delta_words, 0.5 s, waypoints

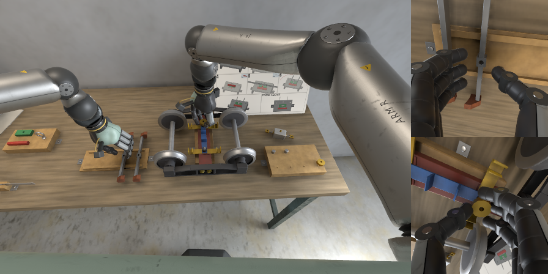R -6 559 475, -1 100 1, -52 -1 85, 20, tips 0 -17 144, 23 7 144, 0 21 147, -23 10 144. L -309 614 378, 12 99 0, -99 12 -5, 32, tips 0 25 145, 23 -24 146, 0 -24 147, -23 -24 146. Base. Head 1 54. Camera 676, 0 81 58, 100 0 0

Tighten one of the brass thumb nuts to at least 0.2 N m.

R left 1 away 1 cw 48 open 2t500499500i500502500m500501500r500501500 L right 0 tipaway 0 open 1t500500500i500500500m500500500r500501500 E500500
